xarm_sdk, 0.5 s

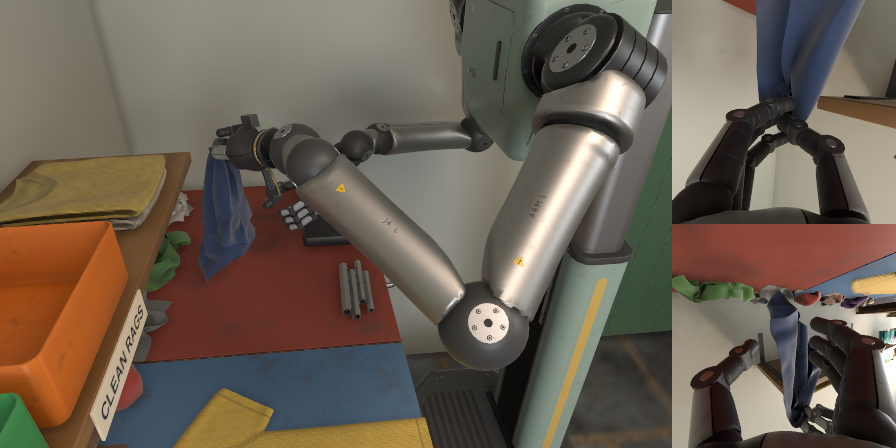R 513 -102 953, 78 50 -37, -54 84 -1, 59, tips 0 -39 145, 23 38 147, 0 38 146, -23 38 146. L 588 -8 1152, 56 -78 -28, 81 58 -1, 0, tips 0 2 143, 23 2 143, 0 -13 148, -23 2 143. Base. Camera 444 830 1511, -5 -84 -54, -100 7 -3
right.set_servo_cartesian([512.5, -102.2, 953.4, -178.9, 68.0, -146.2])
right.set_gripper_position(399)
right.move_thumb(0.0, -39.1, 145.0)
right.move_index(23.0, 37.8, 146.7)
right.move_middle(0.0, 37.8, 146.4)
right.move_ring(-23.0, 37.7, 146.3)
left.set_servo_cartesian([588.3, -7.8, 1152.2, -177.3, 74.0, 128.1])
left.set_gripper_position(0)
left.move_thumb(0.0, 1.9, 142.8)
left.move_index(23.0, 2.5, 143.3)
left.move_middle(0.0, -13.1, 148.3)
left.move_ring(-23.0, 2.1, 142.5)
base.move(0.0, 0.0, 0.0)

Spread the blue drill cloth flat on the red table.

right.set_servo_cartesian([511.1, -101.6, 954.1, -178.9, 68.0, -146.2])
right.set_gripper_position(404)
right.move_thumb(0.0, -39.3, 145.1)
right.move_index(23.0, 38.2, 146.7)
right.move_middle(0.0, 38.2, 146.5)
right.move_ring(-23.0, 38.1, 146.4)
left.set_servo_cartesian([589.2, -8.9, 1152.4, -178.0, 74.4, 128.9])
left.move_thumb(0.0, -9.2, 136.6)
left.move_index(23.0, 2.6, 143.3)
left.move_middle(0.0, 3.3, 142.1)
left.move_ring(-23.0, 2.2, 142.4)
base.move(0.1, 0.0, 0.0)
